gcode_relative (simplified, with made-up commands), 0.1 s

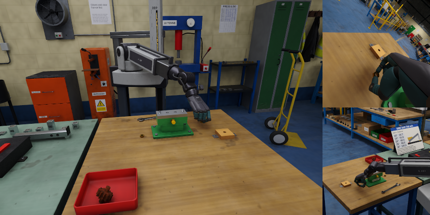R 510 482 17, 1 0 -100, 80 59 1, 0, tips 18 34 104, 19 62 104, 7 32 76, -8 29 70, -17 30 61. Base. Camera 1295 414 394, -92 -15 -36, -15 99 -2

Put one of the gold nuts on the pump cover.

G91 G1 X1.9 Y-2.2 Z14.2 A-0.1 B0.0 C8.8 S0.0
